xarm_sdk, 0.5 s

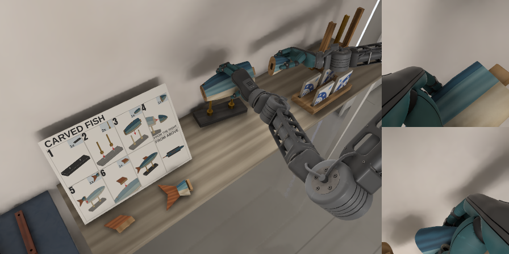R 468 -50 1004, 47 86 -23, 88 -48 1, 30, tips 15 25 124, 21 70 125, 3 70 125, -13 67 122. L 553 181 1025, 78 -19 -60, -57 17 -80, 91, tips 14 10 123, 21 -96 125, 4 -96 125, -12 -93 121. Base. Camera 157 923 1716, 40 -53 -75, -80 -61 0
right.set_servo_cartesian([467.5, -50.3, 1004.5, 178.4, -76.9, 63.1])
right.set_gripper_position(263)
right.move_thumb(14.8, 24.9, 123.9)
right.move_index(20.7, 69.7, 125.2)
right.move_middle(3.5, 69.6, 125.2)
right.move_ring(-12.7, 66.6, 121.5)
left.set_servo_cartesian([552.6, 181.3, 1025.3, -126.8, 1.3, -104.9])
left.set_gripper_position(810)
left.move_thumb(14.2, 10.4, 123.4)
left.move_index(20.9, -96.2, 125.3)
left.move_middle(4.1, -96.0, 125.2)
left.move_ring(-12.4, -93.0, 121.3)
base.move(0.0, 0.0, 0.0)

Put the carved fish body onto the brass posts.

right.set_servo_cartesian([468.1, -50.1, 1004.6, 178.4, -76.9, 63.2])
right.set_gripper_position(133)
right.move_thumb(17.9, 64.8, 106.9)
right.move_index(20.1, 45.5, 117.0)
right.move_middle(4.6, 56.5, 119.9)
right.move_ring(-12.4, 60.9, 119.5)
left.set_servo_cartesian([581.7, 149.3, 1036.1, -102.1, 0.5, -108.5])
left.set_gripper_position(676)
left.move_thumb(13.5, -38.8, 124.6)
left.move_index(20.6, -70.0, 125.8)
left.move_middle(4.1, -78.1, 123.5)
left.move_ring(-12.5, -86.8, 121.6)
